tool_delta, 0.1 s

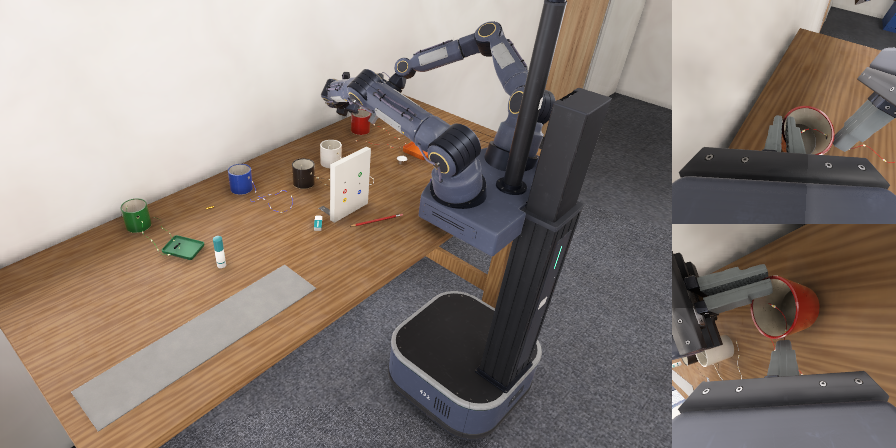R 149 947 1899, -51 83 -23, 59 54 61, 0. L 75 933 1949, 35 65 67, 88 1 -47, 6. Base. Camera 1011, 1 61 80, 100 -1 0

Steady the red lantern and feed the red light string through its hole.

R503502501500506495526 L500500500500500500499 B500500500
